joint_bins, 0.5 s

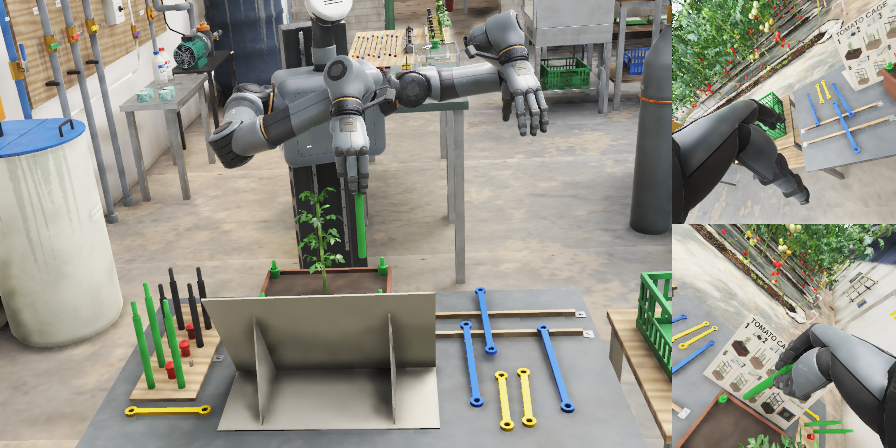R joints 79 34 -46 84 42 -100 64, 695 -69 391, 5 -3 -100, 97 -23 6, 6, tips 17 34 123, 24 56 124, 6 57 124, -14 43 56. L joints 12 90 19 126 85 -87 39, 494 352 405, 0 0 -100, -100 0 0, 96, tips 17 13 122, 29 -106 123, 6 -107 125, -18 -107 121. Torso joints 544. Base. Camera 2014 -355 910, -90 16 -40, 21 97 -8

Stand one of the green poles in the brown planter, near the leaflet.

128 115 118 118 120 132 141 0 128 127 128 128 128 128 128 128 128 128 128 128 127 127 129 128 128 128 127 255 128 128 128 128 128 128 128 128 128 128 128 128 128 128 128 128
